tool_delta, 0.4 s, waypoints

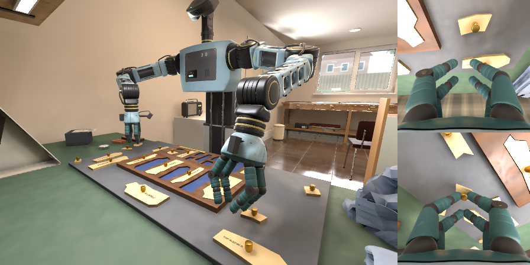R -301 202 810, 0 100 0, 17 0 -99, 7, tips 18 -11 131, 19 12 130, -19 6 128, -19 -6 128. L 65 203 321, -25 94 -24, 70 1 -71, 20, tips 19 18 131, 19 -18 131, -19 -18 131, -19 18 131. Base. Camera 281, 0 20 98, 100 0 0

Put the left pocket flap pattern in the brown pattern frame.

R596561494501500523493t500510496i500484493m500492496r500508496 L463556527502485506501t500500500i500500500m500500500r500500500 B500500500
